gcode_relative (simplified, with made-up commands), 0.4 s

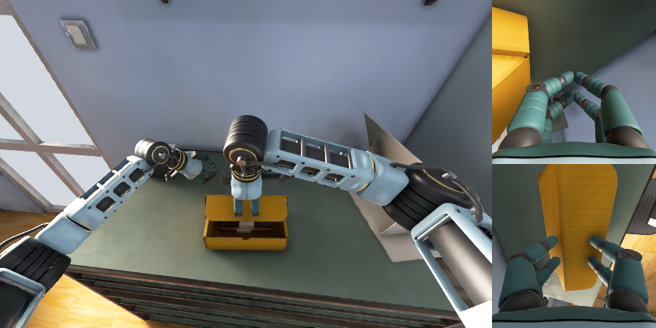R 451 1 1012, 20 0 -98, -98 -2 -20, 44, tips 19 -30 131, 19 30 131, -19 30 131, -19 -30 131. L 622 119 947, 44 -53 -73, 88 40 24, 0, tips 18 6 131, 19 -7 131, -19 -6 131, -19 6 131. Base. Head 0 42. Camera 138 2 1422, 74 0 -67, 0 -100 0

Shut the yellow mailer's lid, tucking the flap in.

T1 G91 G1 X-0.1 Y-0.7 Z0.1 A0.0 B0.0 C0.0 S44.1
T1 M100 (middle) 0.0 0.8 -1.1
T2 G91 G1 X-1.1 Y-77.0 Z-23.2 A11.7 B7.5 C-20.4 S0.3
T2 M100 (middle) 0.0 -1.5 0.3
T2 M100 (ring) 0.0 1.2 0.2
